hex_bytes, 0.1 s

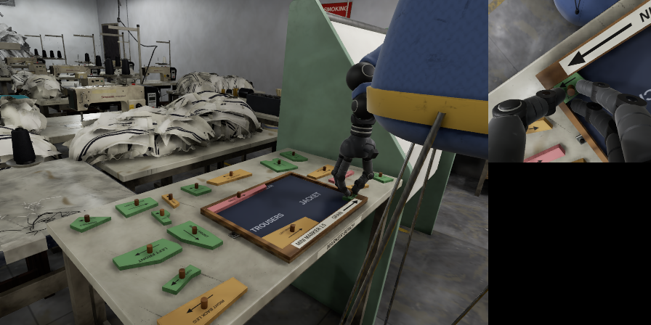R 364 385 893, 0 100 0, -98 0 -19, 10, tips 0 -17 177, 15 18 179, -15 13 177. Base. Camera 427, 2 33 94, 100 -5 0

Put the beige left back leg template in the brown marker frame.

800800800800800800EBE800800800800800800800800800800800800
